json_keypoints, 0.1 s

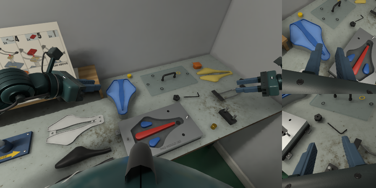R 548 -445 1001, 41 72 -57, 87 -50 0, 48. L 451 163 1099, 62 -53 -57, -65 -76 1, 25. Base. Head 0 47. Camera 109 0 1420, 68 0 -73, 0 -100 0
{"right": {"points": [498.8, -530.5, 1069.0, 518.7, -427.7, 1001.2, 577.4, -461.6, 1000.9]}, "left": {"points": [376.3, 226.5, 1167.7, 436.7, 145.2, 1099.4, 465.9, 179.8, 1099.1]}, "base": [0.0, 0.0, 0.000], "head": [-0.001, 0.820]}

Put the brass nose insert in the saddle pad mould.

{"left": {"points": [376.0, 226.6, 1167.7, 436.4, 145.3, 1099.5, 465.6, 179.8, 1099.2]}, "base": [-12.2, 34.2, -0.031]}
